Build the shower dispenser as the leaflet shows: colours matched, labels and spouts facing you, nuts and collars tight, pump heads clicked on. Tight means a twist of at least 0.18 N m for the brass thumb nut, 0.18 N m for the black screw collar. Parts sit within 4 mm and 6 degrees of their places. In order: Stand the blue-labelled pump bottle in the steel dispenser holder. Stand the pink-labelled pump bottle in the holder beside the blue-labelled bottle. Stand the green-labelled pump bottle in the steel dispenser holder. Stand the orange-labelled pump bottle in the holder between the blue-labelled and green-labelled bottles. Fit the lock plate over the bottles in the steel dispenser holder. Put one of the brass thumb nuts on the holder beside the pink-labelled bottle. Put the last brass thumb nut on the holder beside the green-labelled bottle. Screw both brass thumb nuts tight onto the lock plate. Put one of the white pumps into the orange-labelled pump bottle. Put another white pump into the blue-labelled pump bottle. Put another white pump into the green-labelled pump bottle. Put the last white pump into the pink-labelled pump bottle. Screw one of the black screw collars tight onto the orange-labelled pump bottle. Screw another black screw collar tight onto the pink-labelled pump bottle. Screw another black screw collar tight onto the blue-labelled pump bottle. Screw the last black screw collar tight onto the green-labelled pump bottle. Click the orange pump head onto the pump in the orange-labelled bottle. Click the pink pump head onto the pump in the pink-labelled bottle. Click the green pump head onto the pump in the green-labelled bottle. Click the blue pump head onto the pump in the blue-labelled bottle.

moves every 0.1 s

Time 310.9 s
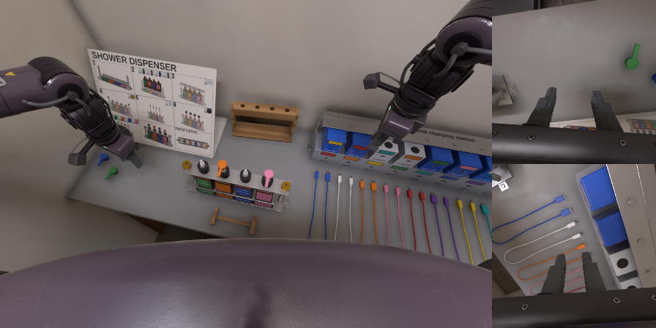C561 R582616323500600500553500585022e622530263 L411643324500600500410500544046e378540267

L455521507500503500500e496514495
L456522507e496514495
L457522506
L462521506
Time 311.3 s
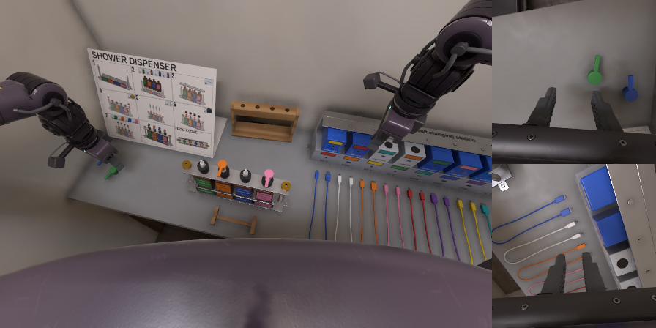C561 R582615323500600500553500585022e622530263 L392653327500600499411501546046e377546265

L473518504
L485513502
L494506501
hold
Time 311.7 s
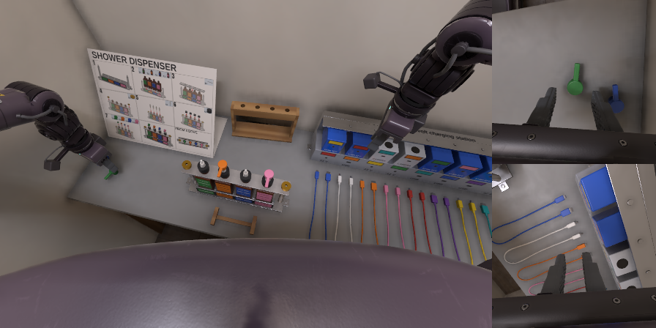C561 R582615323500600500553500585022e622530263 L385658329500600500411500546046e377548266

hold
hold
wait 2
L502499499
hold
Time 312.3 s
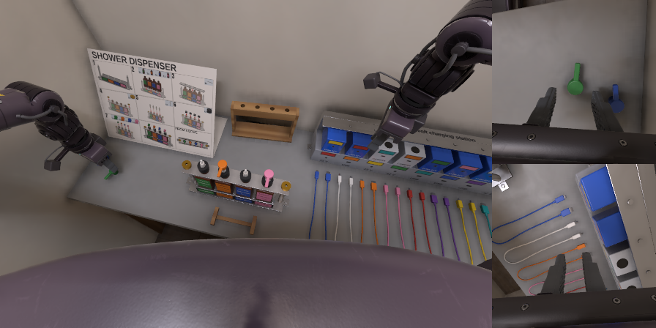C561 R582615323500600500553500585022e622530263 L386658329500600500411500546046e377548266

hold
L501501499
L499510499
L498519499
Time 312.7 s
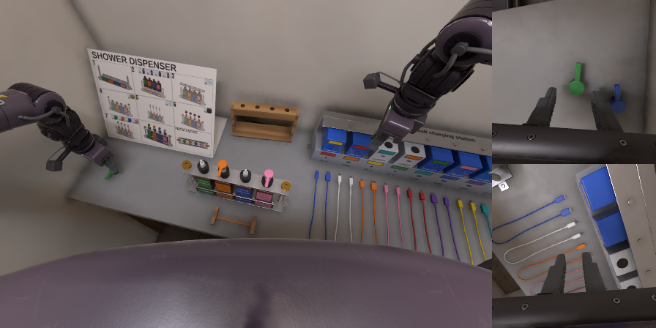C561 R582615323500600500553500585022e622530263 L386660329500600500411500546046e378549267

L499520499
L500515499e504512507
L500507499
L500502498
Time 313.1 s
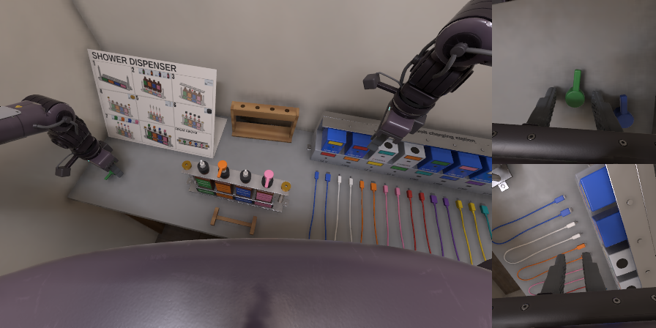C561 R582616323500600500553500585022e622530263 L385667329500600500411500546046e379553269

hold
hold
L501499499500500500460
L501499499500500500460
